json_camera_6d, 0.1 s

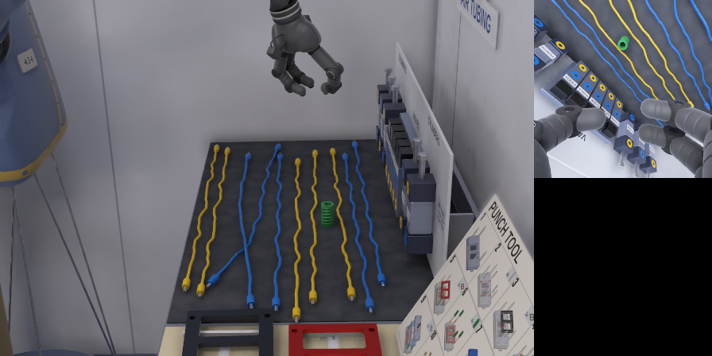R 104 -183 1711, 35 77 54, -71 -15 68, 36, tips 0 -30 159, 15 28 160, -15 28 160. Base. Camera 821, -3 -92 -40
{"arm": {"position": [0.104, -0.183, 1.711], "rotation": [-0.605, 0.623, -0.495, -0.714, -0.150, 0.684], "gripper": 0.036, "thumb": [0.000, -0.030, 0.159], "index": [0.015, 0.028, 0.160], "middle": [-0.015, 0.028, 0.160]}, "base": [0.000, 0.000, 0.000]}

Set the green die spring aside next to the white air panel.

{"arm": {"position": [0.114, -0.138, 1.722], "rotation": [-0.495, 0.633, -0.596, -0.806, -0.078, 0.586], "gripper": 0.036, "thumb": [0.000, -0.030, 0.159], "index": [0.015, 0.028, 0.160], "middle": [-0.015, 0.028, 0.160]}, "base": [0.000, 0.000, 0.000]}
